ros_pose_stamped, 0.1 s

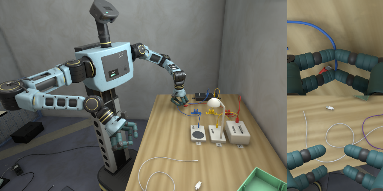R 475 -292 169, 65 18 -74, 26 -96 0, 24, tips 19 -20 109, 19 20 109, -19 20 109, -19 -20 109. L 366 285 23, 0 1 -100, -100 0 0, 0, tips 19 5 110, 19 -6 110, -19 -5 110, -19 6 110. Base. Camera 860 -629 617, -60 67 -43, 77 62 -11
right_pose: {position: {x: 0.4752, y: -0.2919, z: 0.1685}, orientation: {x: -0.925, y: -0.123, z: -0.356, w: 0.049}}
right_gripper: {position: 0.0236}
right_thumb: {thumb_x: 0.0186, thumb_y: -0.0201, thumb_z: 0.1091}
right_index: {index_x: 0.0186, index_y: 0.0197, index_z: 0.1092}
right_middle: {middle_x: -0.0186, middle_y: 0.0201, middle_z: 0.1090}
right_ring: {ring_x: -0.0186, ring_y: -0.0197, ring_z: 0.1091}
left_pose: {position: {x: 0.3656, y: 0.2846, z: 0.0231}, orientation: {x: -0.708, y: 0.707, z: 0.000, w: 0.003}}
left_gripper: {position: 0.0000}
left_thumb: {thumb_x: 0.0186, thumb_y: 0.0052, thumb_z: 0.1096}
left_index: {index_x: 0.0186, index_y: -0.0057, index_z: 0.1100}
left_middle: {middle_x: -0.0186, middle_y: -0.0051, middle_z: 0.1103}
left_ring: {ring_x: -0.0186, ring_y: 0.0058, ring_z: 0.1102}
base: {forward: 0.0000, left: 0.0000, turn_left: 0.000}

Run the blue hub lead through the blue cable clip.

right_pose: {position: {x: 0.4753, y: -0.2920, z: 0.1683}, orientation: {x: -0.925, y: -0.123, z: -0.356, w: 0.049}}
right_gripper: {position: 0.0238}
right_thumb: {thumb_x: 0.0186, thumb_y: -0.0204, thumb_z: 0.1093}
right_index: {index_x: 0.0186, index_y: 0.0204, index_z: 0.1093}
right_middle: {middle_x: -0.0186, middle_y: 0.0208, middle_z: 0.1093}
right_ring: {ring_x: -0.0186, ring_y: -0.0204, ring_z: 0.1090}
left_pose: {position: {x: 0.3708, y: 0.2845, z: 0.0262}, orientation: {x: -0.718, y: 0.696, z: -0.004, w: 0.010}}
left_thumb: {thumb_x: 0.0186, thumb_y: -0.0076, thumb_z: 0.0980}
left_index: {index_x: 0.0186, index_y: 0.0130, index_z: 0.0915}
left_middle: {middle_x: -0.0186, middle_y: 0.0138, middle_z: 0.0915}
left_ring: {ring_x: -0.0186, ring_y: -0.0130, ring_z: 0.0915}
base: {forward: 0.0001, left: 0.0000, turn_left: 0.000}
